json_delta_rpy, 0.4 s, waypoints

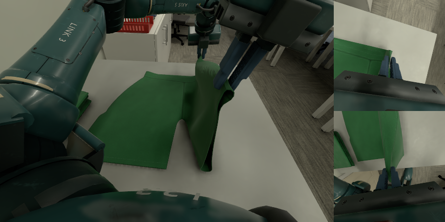R 312 82 1044, -13 22 -97, 47 -84 -26, 11. L 673 273 905, 36 10 -93, 48 -87 9, 7. Base. Head 35 45. Camera 97 46 1175, 58 41 -71, 57 -82 0

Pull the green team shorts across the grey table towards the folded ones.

{"right": {"position": {"x": -0.6, "y": 0.5, "z": 0.4}, "rotation": {"roll": -0.2, "pitch": -0.3, "yaw": 0.0}, "grip": 0.06}, "left": {"position": {"x": -0.2, "y": -0.1, "z": 0.5}, "rotation": {"roll": 0.4, "pitch": 0.2, "yaw": 0.1}, "grip": 0.07}, "base": {"forward": -30.8, "left": 58.3, "turn_left": -0.1}}
